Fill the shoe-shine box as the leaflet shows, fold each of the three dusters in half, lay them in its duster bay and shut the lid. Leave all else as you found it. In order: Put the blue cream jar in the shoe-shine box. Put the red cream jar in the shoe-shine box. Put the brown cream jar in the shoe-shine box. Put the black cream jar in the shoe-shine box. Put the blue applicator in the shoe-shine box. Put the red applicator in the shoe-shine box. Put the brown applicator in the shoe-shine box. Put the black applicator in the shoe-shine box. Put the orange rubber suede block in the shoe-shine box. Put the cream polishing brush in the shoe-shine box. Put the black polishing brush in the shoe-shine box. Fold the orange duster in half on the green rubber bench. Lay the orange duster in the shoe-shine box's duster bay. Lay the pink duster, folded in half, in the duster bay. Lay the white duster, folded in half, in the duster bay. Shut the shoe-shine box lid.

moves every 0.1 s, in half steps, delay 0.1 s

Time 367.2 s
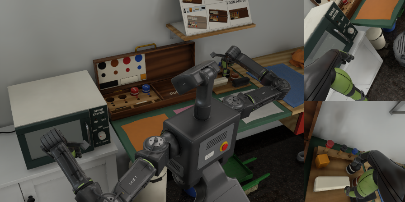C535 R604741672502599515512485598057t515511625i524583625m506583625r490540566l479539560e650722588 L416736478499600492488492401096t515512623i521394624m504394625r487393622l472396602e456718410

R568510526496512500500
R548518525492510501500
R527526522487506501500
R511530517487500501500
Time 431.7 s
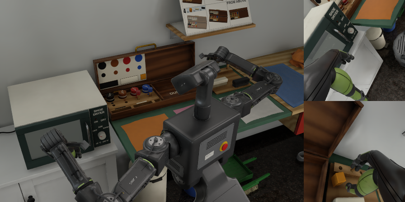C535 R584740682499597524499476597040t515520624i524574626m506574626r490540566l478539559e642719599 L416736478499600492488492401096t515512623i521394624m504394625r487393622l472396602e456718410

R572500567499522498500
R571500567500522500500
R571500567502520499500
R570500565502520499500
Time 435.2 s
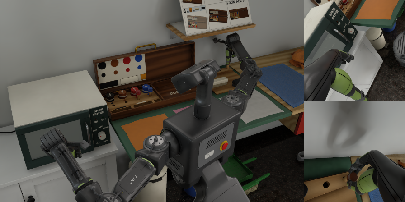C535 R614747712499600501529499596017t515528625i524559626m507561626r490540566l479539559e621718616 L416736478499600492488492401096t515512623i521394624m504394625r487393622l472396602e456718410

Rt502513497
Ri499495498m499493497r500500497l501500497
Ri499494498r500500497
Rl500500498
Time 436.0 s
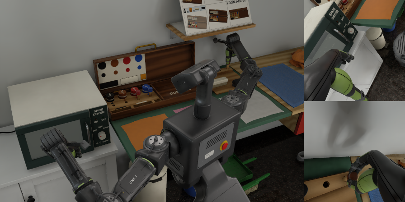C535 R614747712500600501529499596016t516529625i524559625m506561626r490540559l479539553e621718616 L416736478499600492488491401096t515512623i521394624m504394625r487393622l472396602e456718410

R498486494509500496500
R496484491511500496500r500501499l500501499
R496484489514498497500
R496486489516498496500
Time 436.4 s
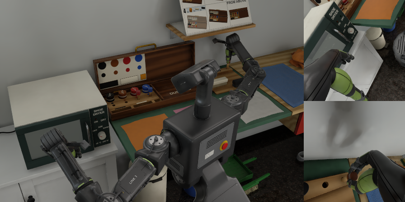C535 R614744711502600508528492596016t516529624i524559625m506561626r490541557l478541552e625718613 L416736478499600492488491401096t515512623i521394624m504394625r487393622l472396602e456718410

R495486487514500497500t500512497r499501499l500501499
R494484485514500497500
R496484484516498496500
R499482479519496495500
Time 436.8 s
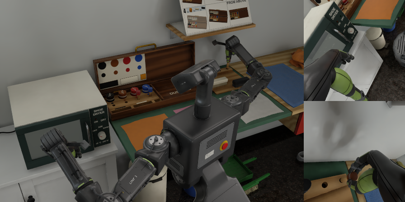C535 R613740708505598521527478594016t515529624i524558625m506561626r490542556l478542551e634719607 L416736478499600492488491401096t515512623i521394624m504394625r487393622l472396602e456718410

R499476470523494493500
R491476454519490493500e546506453
R475482435509484496500e545506451
R461488421500480500500e542506452 Le499498498
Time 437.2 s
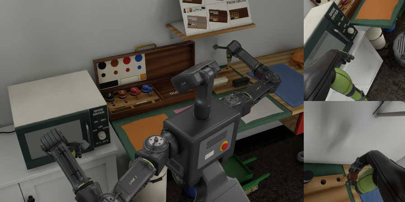C535 R612736700508594534521465591016t515529624i524558625m506561626r490542556l478542551e641719600 L416736478499600492488491401096t515512623i521394624m504394625r487393622l472396602e455718410

R454490413494478502500t500515496i498494498m500492497r500501500e534504455
R447492415492476501500i498493498e527504464
R438494421492478501500e517504477
R426496430492480501500m500491497
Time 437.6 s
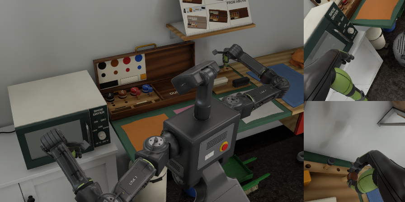C535 R602734682502595532506467594016t515529624i524558625m506561626r490543556l478542551e648720590 L416736478499600492488492401096t515512623i521394624m504394625r487393622l472396602e455718410

R415498440494480500500
R407498447493482498500
R406500450493482498500
R406500450494482500500
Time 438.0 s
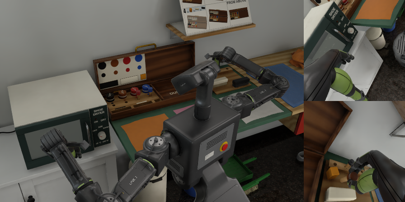C535 R584734669499596529493471596016t515529624i524558625m507561626r490543556l478542551e647720591 L416736478499600492488492401096t515512623i521394624m504394625r487393622l472396602e455718410

R407498447496482500500
R407498447496482500500
R406500450496482500500
R406498450496484500500
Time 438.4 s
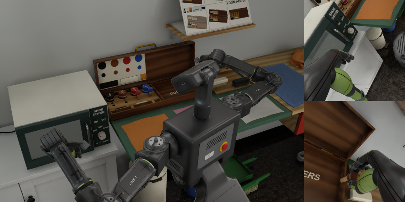C535 R561734656495597525478475594016t515529624i524558625m507561626r490543556l478542551e639719602 L416736478499600492488492401096t515512623i521394624m504394625r487393622l472396602e456718410

R406498450493484498500e444488549
R408500449493482498500
R408498449496482500500
R408500449496482500500
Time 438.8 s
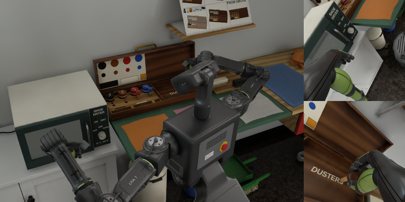C535 R542734645493598521466478592016t515529624i524558625m507561626r490543556l478542551e626716613 L416736478499600492488492401096t515512623i521394624m504394625r487393622l472396602e456718410

R407498447496482500500
R407498447496482500500
R408500449496484500500
R409500451496484500500
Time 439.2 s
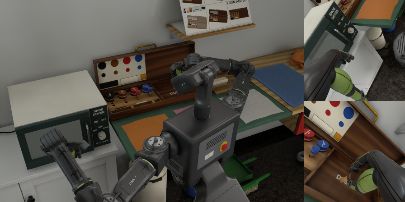C535 R522734633492598517455481587016t515529624i524558625m507561626r490543556l478542551e608714622 L416736478499600492488492401096t515512623i521394624m504394625r487393622l472396602e456718410

R408500454495482498500
R405500459495482498500t502516496i499494498m499491496
R403500464495484498500e405482510
R402500467495484498500
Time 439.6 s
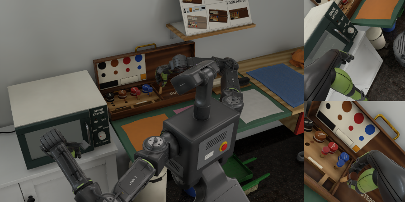C535 R501734624492599512443486581016t515529625i524558625m506561626r490543556l478542551e587711626 L415736478499600492488492401096t515512623i521394624m504394625r487393622l472396602e456718410

R402500467495484498500
R402502467494484496500
R402502469494484496500
R407502475495486498500
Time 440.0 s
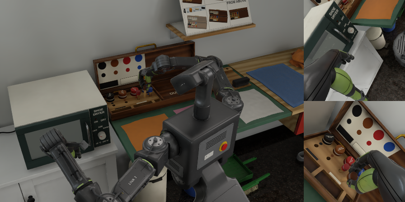C535 R479734616495600507434491574016t516529625i524558625m506561626r490543556l478542551e567709624 L415736478499600492488492401096t515512623i521394624m504394625r487393622l472396602e456718410

R413502484495486498500
R423504499494486496500
R434508519493488494500t500515495
R452516527494492496500
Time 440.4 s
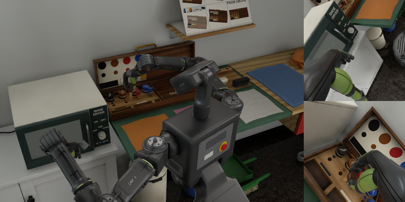C535 R463735615498600502427497568016t516529625i524558625m506561626r490543556l478542551e555708621 L415736478499600492488492401096t515512623i521394624m504394625r487393622l472396602e456718410

R471522520497496497500
R487520511
hold
hold
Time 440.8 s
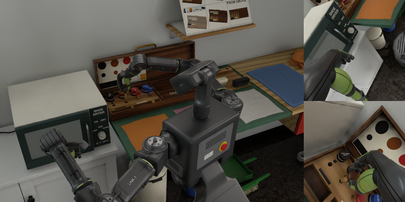C535 R457739618500600500425500566016t515529624i524558625m506561626r490543556l478542551e549710619 L415736478499600492488492401096t515512623i521394624m504394625r487393622l472396602e456718410

hold
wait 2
R504498500
hold
R504496500
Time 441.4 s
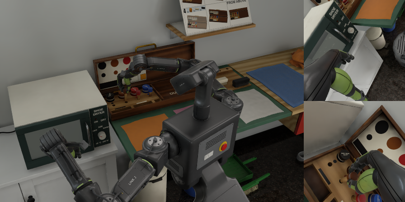C535 R458739618500600500425500566016t515529624i524558625m506561626r490543556l478542551e549710619 L415736478499600492488492401096t515512623i521394624m504394625r487393622l472396602e456718410

hold
R503498501
hold
R503506501
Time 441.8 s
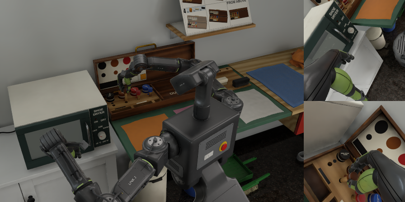C535 R458739618500600500425500566016t515529624i524558625m506561626r490543556l478542551e549710619 L415736478499600492488492401096t515512623i521394624m504394625r487393622l472396602e456718410

R503510501
R503508501
hold
hold
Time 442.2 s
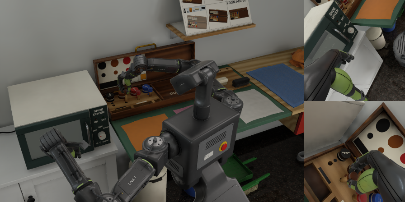C535 R458741618500600500425500566016t515529624i524558625m506561626r490543556l478542551e550711619 L415736478499600492488492401096t515512623i521394624m504394625r487393622l472396602e456718410

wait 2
R501502502
R499504503
R501508502
R503508501t499515496
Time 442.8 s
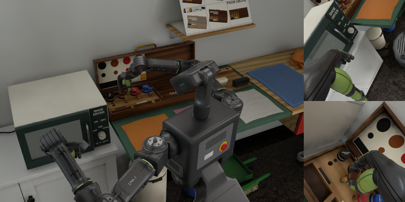C535 R458742619500600500425500566016t515529624i524558625m506561626r490543556l478542551e549711619 L415736478499600492488492401096t515512623i521394624m504394625r487393622l472396602e456718410

R503506501
R503506501
R503508501
R503508501
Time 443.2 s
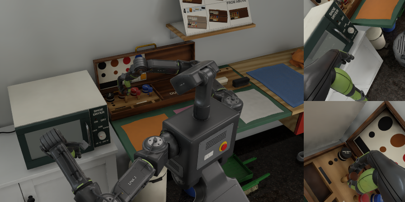C535 R458744619500600500425500566016t514529624i524558625m506561626r490543556l478542551e550712620 L415736478499600492488492401096t515512623i521394624m504394625r487393622l472396602e456718410

R502506499
R502506499
R502508499
R503508501
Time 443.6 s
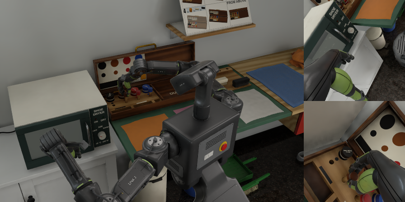C535 R458745619500600500425500566016t514529624i524558625m506561626r490543556l478542551e550713620 L415736478499600492488492401096t515512623i521394624m504394625r487393622l472396602e456718410

R503506501
R503504501
hold
hold
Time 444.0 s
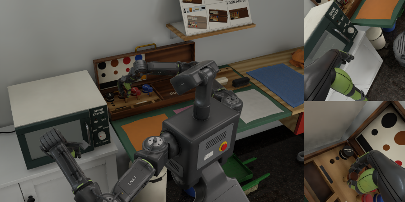C535 R458747619500600500425500566016t514529624i524558625m506561626r490543556l478542551e550714620 L415736478499600492488492401096t515512623i521394624m504394625r487393622l472396602e456718410

Rt500508498i499497499m500495498
Rt500501500i500500501m500499500
Rt500498500i500502500m500502500
Rt500496500i500504500m500504500
Rt500490499i501513499m500512499r500499502l500499501
Rt501489499i500516499m500513499r500500504l501497503
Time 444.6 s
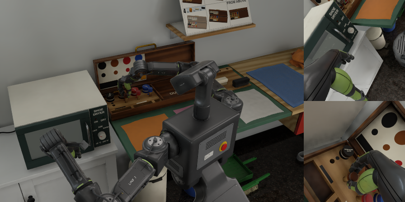C535 R458747619500600500425500566026t514524624i524564626m506566626r490543557l478542551e550714620 L415736478499600492488492401096t515512623i521394624m504394625r487393622l472396602e456718410

Rt501495500i500511500m500508500r500499504l500499504
Ri499504500m500502500r500497504l500499503
Rr500498504l501499506
Rt500502500i500499500r500498504
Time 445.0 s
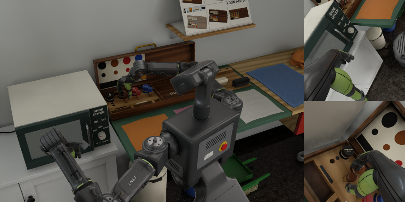C535 R458747619500600500425500566041t515518624i524574625m506574626r490540561l478540555e550714620 L415736478499600492488492401096t515512623i521394624m504394625r487393622l472396602e456718410

Rt500501500r500500502
Rr500500502
hold
hold
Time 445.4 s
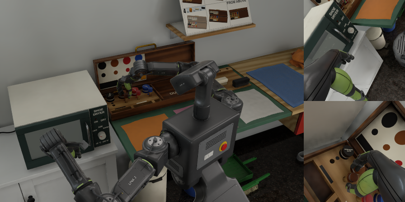C535 R458747619500600500425500566040t515520624i524574625m506574626r490540565l479539559e550714620 L415736478499600492488492401096t515512623i521394624m504394625r487393622l472396602e456718410

hold
hold
hold
hold
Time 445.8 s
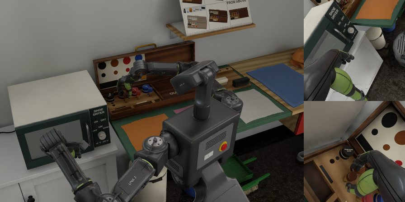C535 R458747619500600500425500566040t515520624i524574625m506574626r490540565l479539559e550714620 L415736478499600492488492401096t515512623i521394624m504394625r487393622l472396602e456718410

R502496499
R502488499
R504476500503500503500
R519468504504502505500
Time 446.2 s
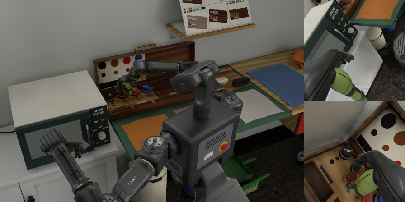C535 R458746619500600500425500566040t515520624i524574625m506574626r490540565l479539559e550714620 L415736478499600492488492401096t515512623i521394624m504394625r487393622l472396602e456718410

R537466507505504507500
R565472514507510508500
R587478520507514508500
R598486527507516508500
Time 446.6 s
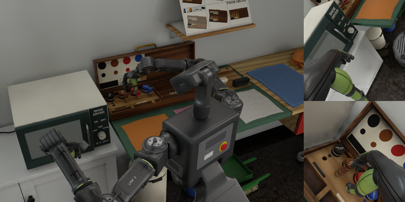C535 R470739621494600506430491571040t515520624i524574625m506574626r490540565l479539559e562711624 L415736478499600492488492401096t515512623i521394624m504394625r487393622l472396602e456718410

R599494531507518506500
R596498534506520504500
R595500537505520502500
R598500538505518502500
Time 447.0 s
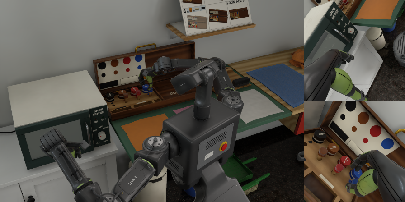C535 R491738629491599513442484580040t515520624i524574625m506574626r490540565l479539559e581712626 L415736478499600492488492401096t515512623i521394624m504394625r487393622l472396602e456718410

R597500536506518504500
R596500538506518504500
R593502542505518502500
R592502546503516501500
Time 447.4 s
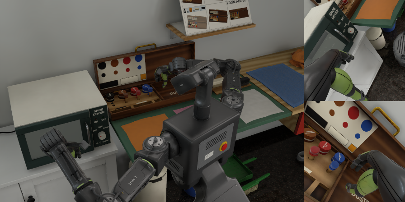C535 R511739637490598518453479586040t515520624i524574625m506574626r490540565l479539559e601714624 L415736478499600492488492401096t515512623i521394624m504394625r487393622l472396602e456718410

R591502549502516499500
R592502551502516499500
R590502551500516500500
R590502551500514500500
